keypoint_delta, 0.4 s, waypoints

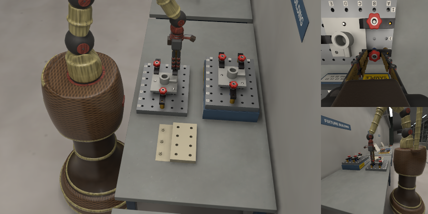R 77 1315 1499, -1 100 0, 5 0 100, 47. Base. Camera 1427, 0 74 67, 100 0 0

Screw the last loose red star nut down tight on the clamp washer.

R500500500509500521490500478 B500499501
